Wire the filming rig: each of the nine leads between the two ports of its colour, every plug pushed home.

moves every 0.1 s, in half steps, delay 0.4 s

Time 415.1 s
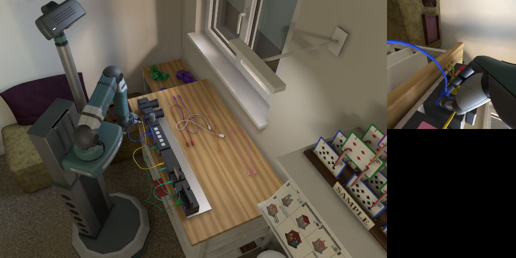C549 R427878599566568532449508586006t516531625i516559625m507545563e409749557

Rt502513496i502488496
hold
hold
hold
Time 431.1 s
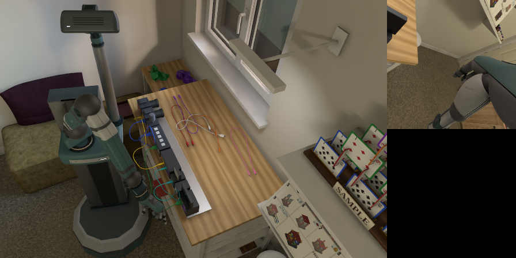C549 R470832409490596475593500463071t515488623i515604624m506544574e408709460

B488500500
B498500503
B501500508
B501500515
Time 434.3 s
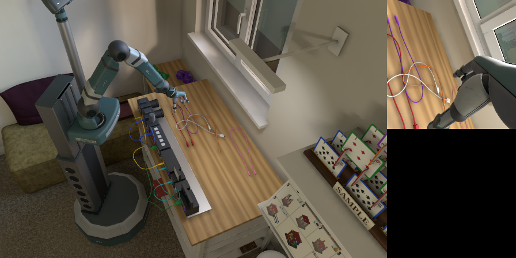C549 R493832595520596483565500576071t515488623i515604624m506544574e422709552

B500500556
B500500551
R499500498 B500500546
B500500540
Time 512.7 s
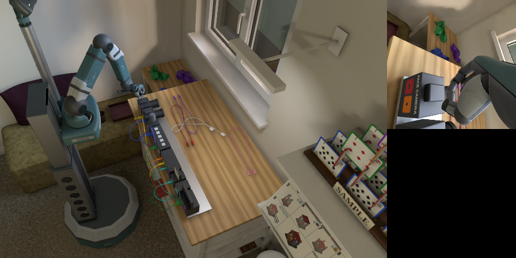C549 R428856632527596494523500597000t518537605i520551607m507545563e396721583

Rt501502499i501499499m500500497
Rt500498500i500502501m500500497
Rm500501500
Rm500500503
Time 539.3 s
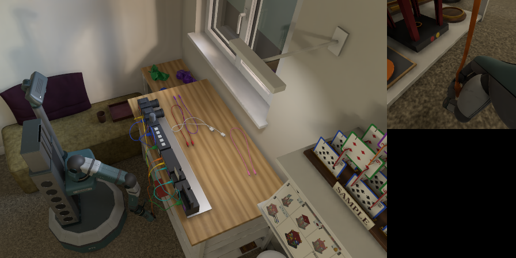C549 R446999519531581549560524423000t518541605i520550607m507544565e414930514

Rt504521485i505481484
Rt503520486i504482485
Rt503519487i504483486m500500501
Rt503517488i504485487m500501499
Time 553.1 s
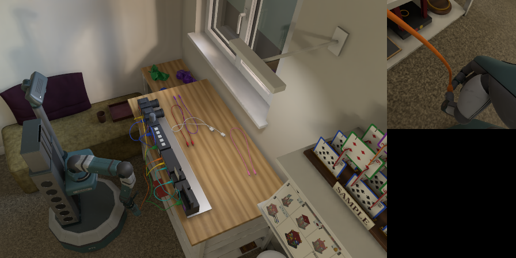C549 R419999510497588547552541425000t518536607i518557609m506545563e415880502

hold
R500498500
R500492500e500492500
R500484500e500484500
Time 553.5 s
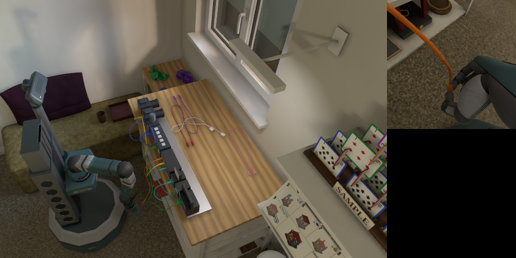C549 R419999510497588547552541425000t518536607i518557609m506545563e415880502

R500478500e500478500
R500474500e500474500
R500466500e500466500
R500462500e500460500
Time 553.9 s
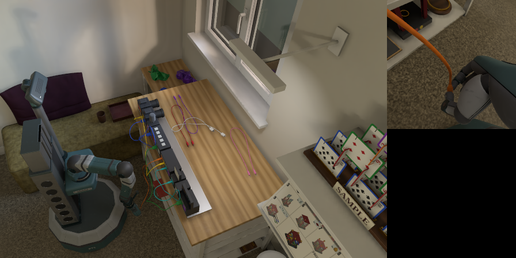C549 R419999510497588547552541425000t518536607i518557609m506545563e415879502

R500456500e498454501
R500454500e497454500
R500460500e500458500
R500462500e500462500
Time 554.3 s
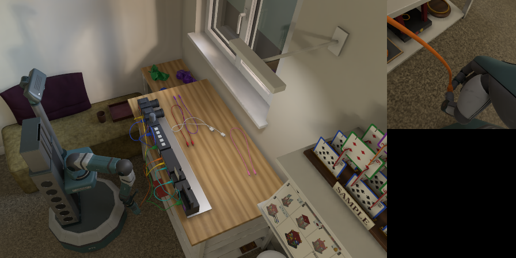C549 R419999510497588547552541425000t518536607i518557609m506545563e415873502

R500464500e500464500
R500464500e500464500
R500462500e500462500
R500462500e500462500
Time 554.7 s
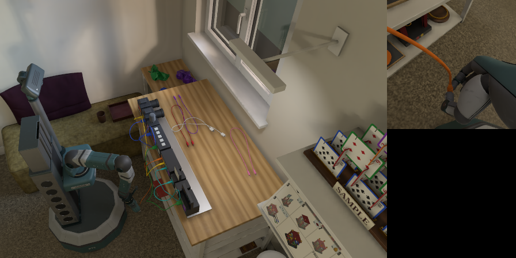C549 R419999510497588547552541425000t518536607i518557609m506545563e414864502

R500464500e500464500
R500466500e500464500
R500468500i505479483e500468500
R500466500e500466500
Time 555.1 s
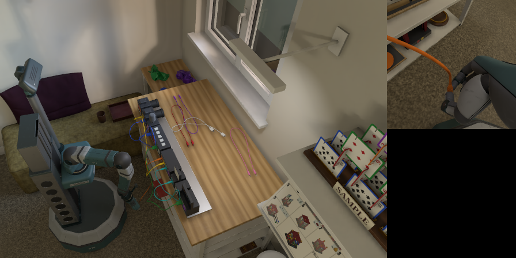C549 R419999510497588547552541425000t518536607i518557609m506545563e414856502

R500466500e500466500
R500466500e500464500
R500466500e500466500
R500468500e501466502
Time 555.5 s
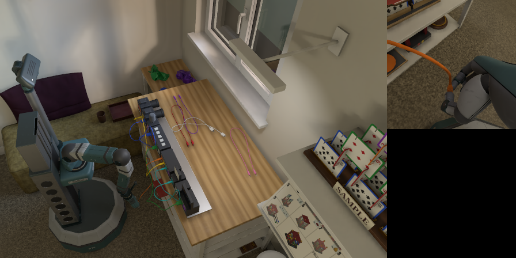C549 R419993510497588547552541425000t518536607i518557609m506545563e414848502

R498466501e500466500
R500466500e500466500
R500466500e500466500
R500468500e500468500
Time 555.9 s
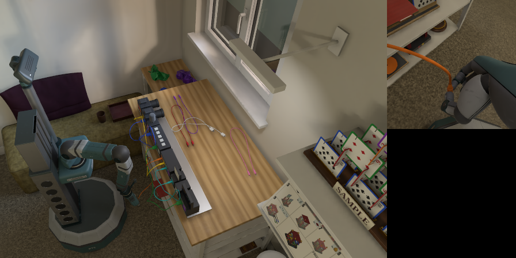C549 R419986509497588547552541425000t518536607i519557609m506545563e414841502

R500468500e500468500
R500468500e500468500
R500468500e500468500
R500468500e500468500
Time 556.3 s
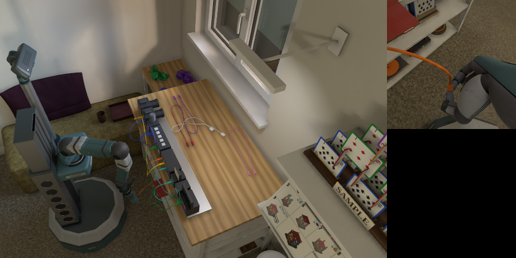C549 R419978510497588547552541425000t518536607i519557609m506545563e414833502

R500468500e500468500
R500468500e500468500
R500468500e500468500
R500470500e500470500
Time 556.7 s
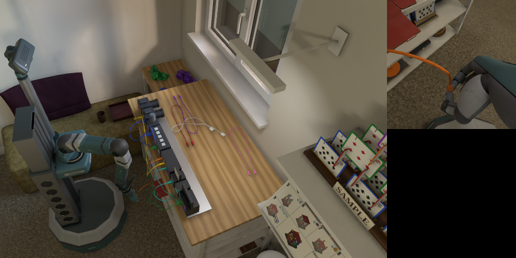C549 R419971510497588547552541425000t518536607i519557609m506545563e414826502

R500470500e500470500
R500470500e502468499
R500462500e500462500
R500464500e500464500
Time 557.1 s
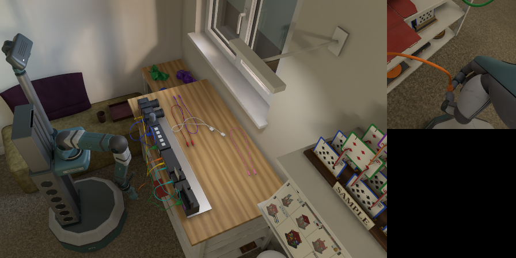C549 R419964510497588547552541425000t518536607i519557609m506545563e414819502

R500466500e500466500
R500466500e500464500
R500464500e500464500
R500464500e500464500
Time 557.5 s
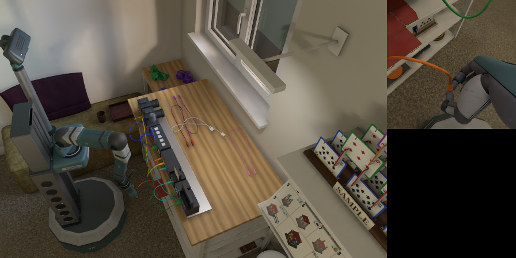C549 R419957510497588547552541425000t518536607i519557609m506545563e414812502

R500466500e500466500
R500466500e500464500
R498466501e500466500
R500466500e500466500
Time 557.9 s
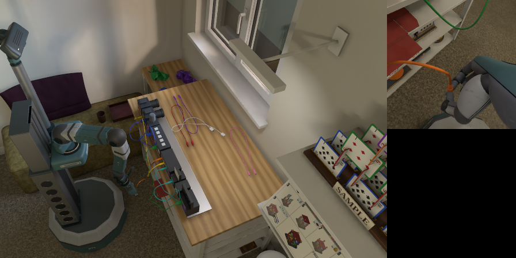C549 R419950510497588547552541425000t518536607i519557609m506545563e414805502

R500466500e500466500
R500468500e500468500
R500470500e500470500
R500468500e500468500
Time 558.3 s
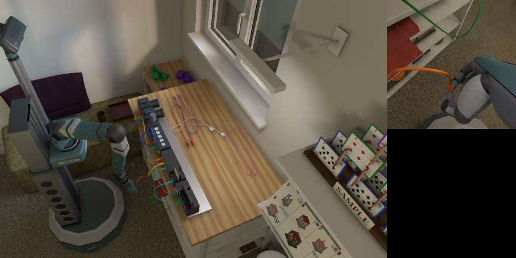C549 R419942510497588547552541425000t518536607i519557609m506545563e414797502

R500468500e502466499
R500466500e503466500
R500468500e503468500
R500472500e503472500
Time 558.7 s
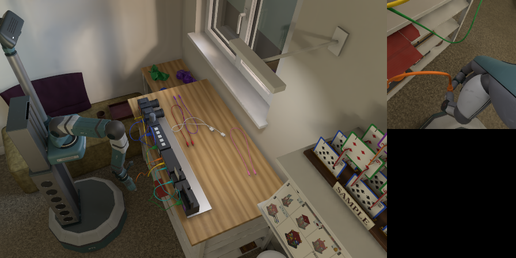C549 R419935510497588547552541425000t518536607i519557609m506545563e414791502

R500478500
R500486500e500484500
R500492500
hold
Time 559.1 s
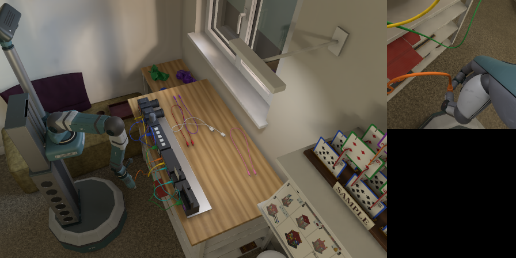C549 R419928510497588547552541425000t518536607i519557609m506545563e415783502

Rt502521487
hold
hold
hold
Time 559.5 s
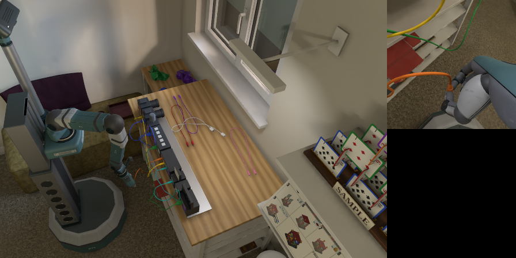C549 R419925510497588547552541425000t518536607i519557609m506545563e415780502

hold
hold
hold
R500492500
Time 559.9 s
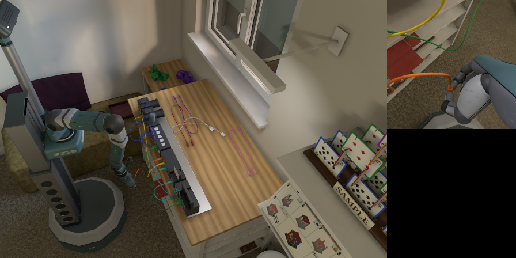C549 R419925510497588547552541425000t518536607i519556609m506545563e415780502

R500484500
R500470500500498503500
R497458500500494503500
R493442501497486505500
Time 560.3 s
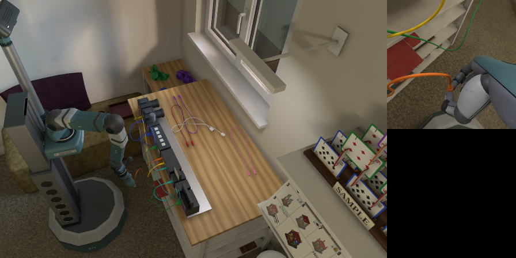C549 R419925510497588547552541425000t518536607i519556609m506545563e415780502

R489430502495476507500
R487418503492466509500
R486414505492458512500
R485418510492452512500
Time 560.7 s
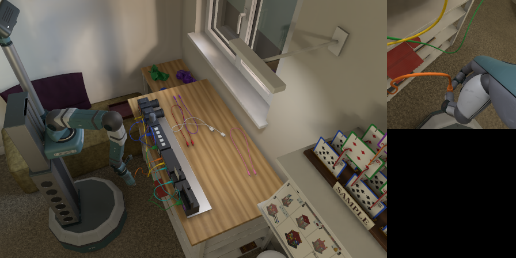C549 R419919509495589546553542426000t518536607i519556609m506545563e413774502

R486428518492450512500
R491436526492446509500
R495444531492444507500
R495450534492442507500
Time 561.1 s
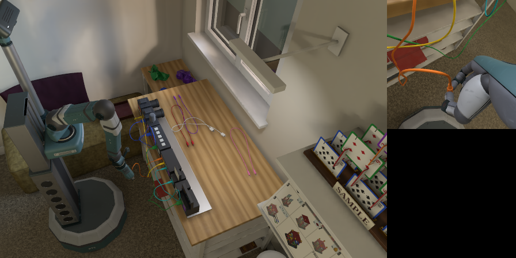C549 R416902509479590539567542439000t518536607i519556609m506545563e405755504

R495452537492442507500
R495452537494442505500
R494452535494442505500
R494454535494442505500
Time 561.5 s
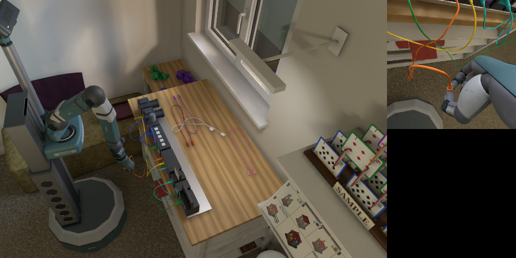C549 R413888513461590521583544466000t518536607i519556609m506545563e396741511

R495454537494444502500
R493458541494444502500
R487464546494442502500
R484474554494442502500
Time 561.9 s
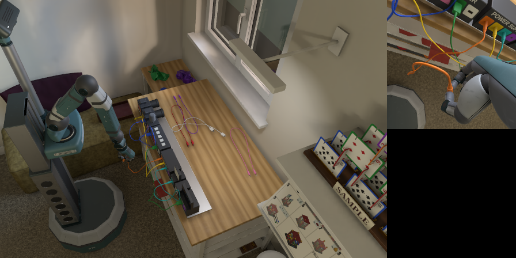C549 R411878519454589497589546502000t518536607i519556609m506545563e387732519

R482482561496442501500
R479488567496442501500
R476492569497442500500
R476492569497442500500
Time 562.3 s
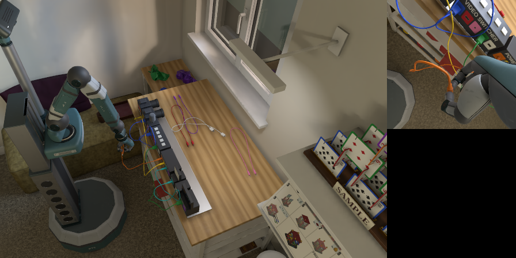C549 R409869527459587473579549537000t518536607i519556609m506545563e378726525

R476492569496442498500
R474492571496444498500
R474494571496444498500
R474494571497442497500
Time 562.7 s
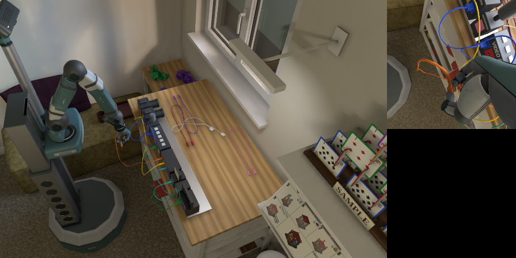C549 R405865539475586455556551566000t518536607i519556609m506545563e373724533

R473494572499444496500
R473496575502446493500
R475500581504450489500
R476506585508454485500
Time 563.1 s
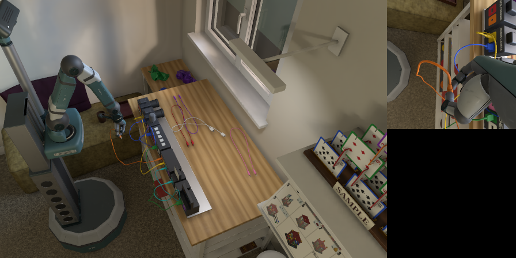C549 R401864553498584446523553582000t518536607i519556609m506545563e368723540

R476510588514458482500
R474512589515460481500
R476512591517462483500
R477512589518466481500
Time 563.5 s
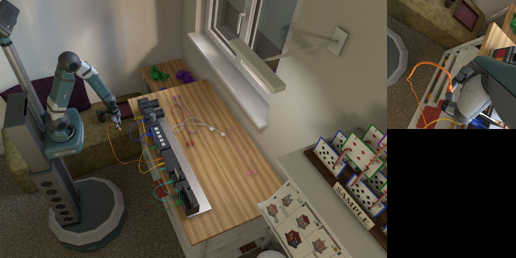C549 R397863569524584451491552585000t518536607i519556609m506545563e363723547

R482514585518468481500
R495518576518474481500
R510522566518480481500
R525528555520486480500
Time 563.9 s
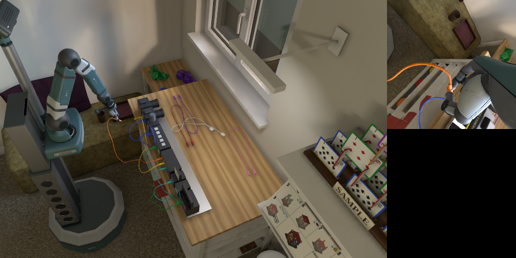C549 R394865588548583470472546584000t518536607i519556609m506545563e360725555

R535530546518490479500
R541532541518490479500
R543532540518492479500t503521487i505479482
R543530537515494481500
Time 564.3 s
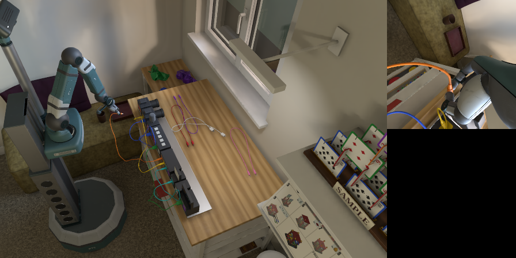C549 R394869605563577492461541583000t518536607i519556609m506545563e361730565

R542526532512496484500
R538520525511500488500
R534516518509502492500
R526512512506502495500
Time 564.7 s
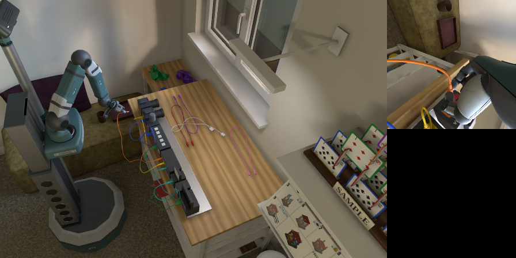C549 R403875615574567506461536585000t518536607i519556609m506545563e368740575

R518506508505502496500
R508502503
R503500500
hold
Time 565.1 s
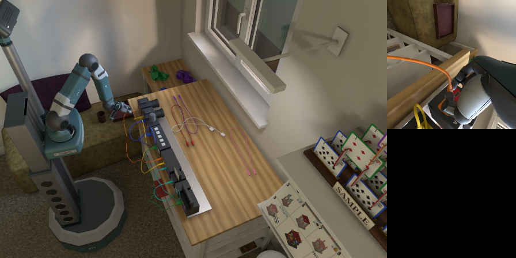C549 R411879621580559511463533587000t518535607i519556609m506545563e373749580

hold
hold
hold
R510500505491498502500
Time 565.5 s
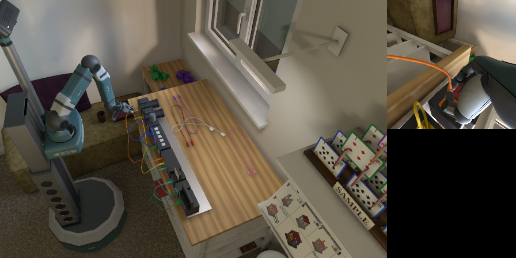C549 R414880622581557512465532588000t518535607i519556609m506545563e375751580

R518502508484496503500
R518502508487496501500
R515500508494498500500
R510500505
hold
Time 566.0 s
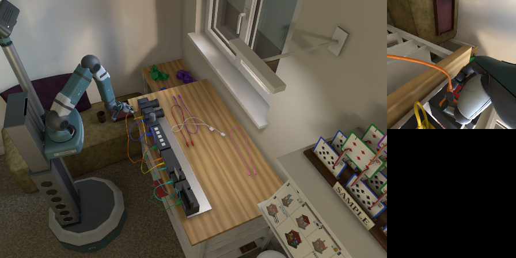C549 R414880623581558511464534587000t518535607i519556609m506545563e375751580

hold
hold
R502500499
R503500500
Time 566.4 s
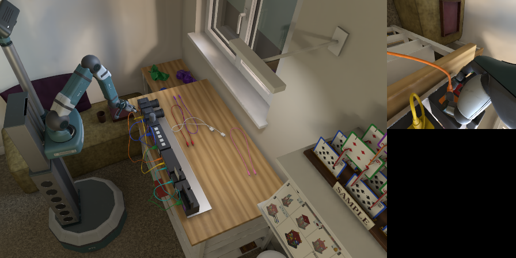C549 R418881624581559509462539584000t518535607i519556609m506545563e375750579

R504500502
R504500502
R507500502
R508500503500500500500
R510500505
R511500506
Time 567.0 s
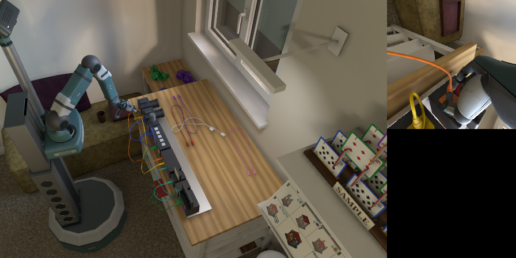C549 R418881624581558509463539584000t518535607i519556608m506545563e376751579

Ri505481486
hold
hold
Rt502523485i504481487
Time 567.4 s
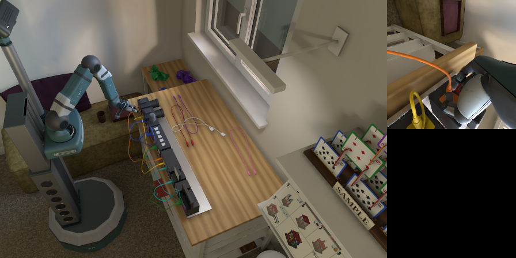C549 R419881624581558508463539584000t518535607i519555606m506545563e376751579

hold
hold
R504500505
R500500503
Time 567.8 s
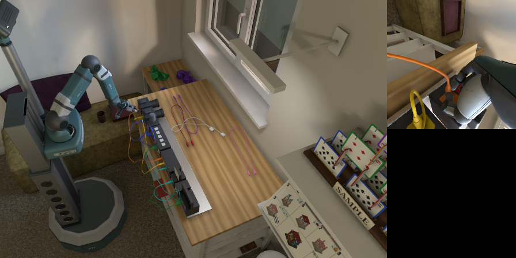C549 R419881624581559508463540584000t518535607i519555606m506545563e376751579

R497500500
R496498498
R496498498
hold
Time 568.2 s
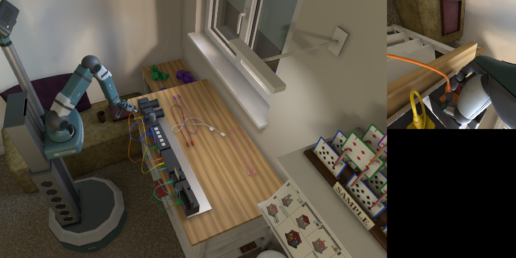C549 R419881624581558508463539584000t518535607i519555606m506545563e376751579

hold
hold
R498496501
R500494503t504523484i504482487
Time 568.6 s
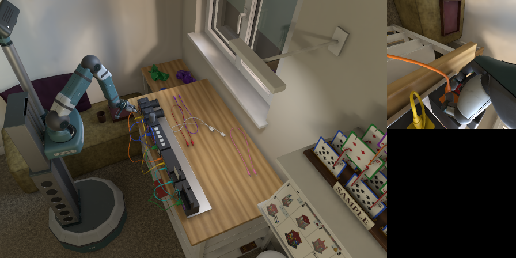C549 R418881624581558509463539584000t517535608i519555607m506545563e376750579

hold
hold
hold
R500500500
R501500502
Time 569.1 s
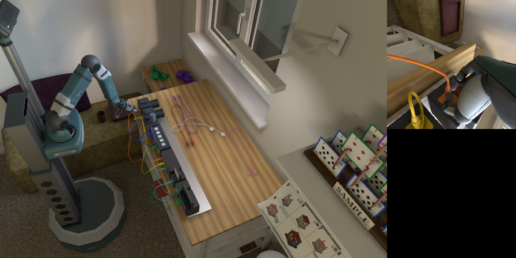C549 R418880624581559509462539584000t517535608i519555607m506545563e375750579

hold
R503500500
R503498500
Rt502518488i503484489
R501500502
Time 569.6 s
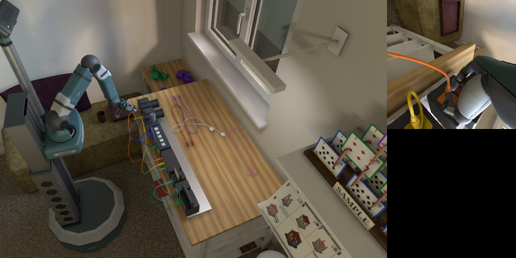C549 R418880625581559509462539584000t517535608i519555607m506545563e375750579

Ri504484489
Rt503519487i504483488
Ri504482488
Ri504482487
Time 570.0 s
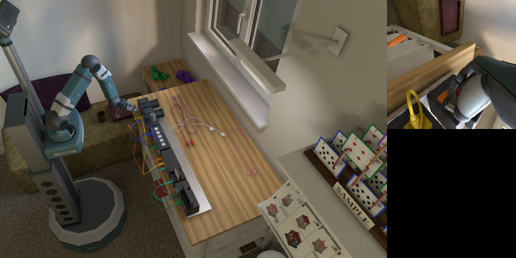C549 R419880625581559509463539584000t518541604i520551605m506545563e375750579

Rt502517488i503485489m500501498
Rt502514491i503488492m500501497
Rt501509494i502492495
Rt500504496i501497497m500501498
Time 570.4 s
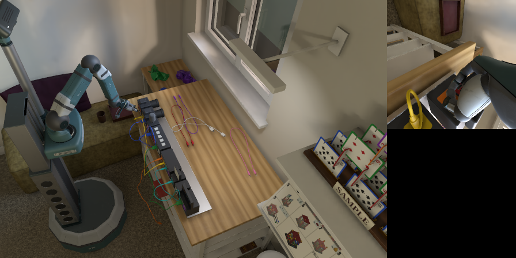C549 R419880625581559509463539584000t518541605i519551606m506545563e375750579

Rt500500499i501501500m500501498
Rt499499499i500502500m500499502
Rm500498505
Rm500498507
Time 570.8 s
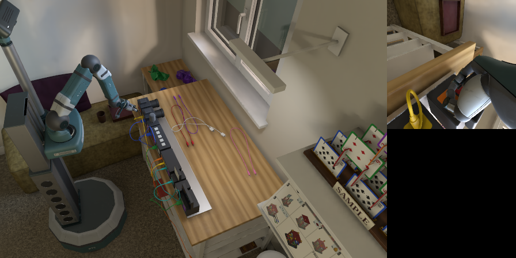C549 R419880625581559509463539584000t518541606i519550607m506546560e375750579

Rt501503498i501498499m500499506
Rt502511493i502490494
Rt503518487i504484488m500500501
Rt503516489i503487490m500500497
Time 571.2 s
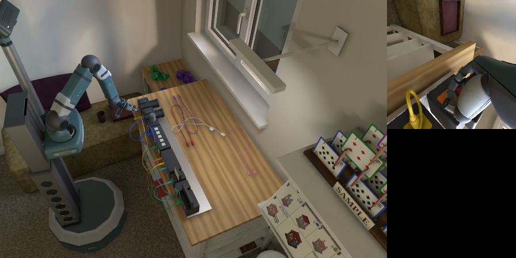C549 R419880625581558509463539584000t518539605i520552607m506546560e375750579

Rt502512493i503491494
Rt502507496i502494497
Rt501503498i501498499m500500497
Rt500498500i500502501
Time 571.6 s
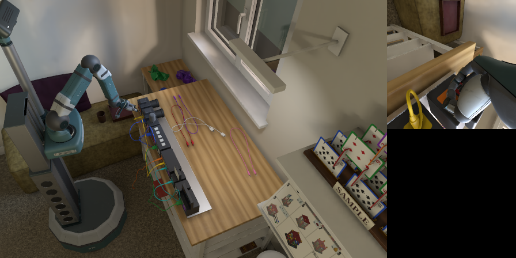C549 R419880625581559509463539584000t517540604i520551606m506544567e375750579

Rm500501499
Rm500500502
Rt500502499i500499499m500500504
Rt501511494i502490494m500500504
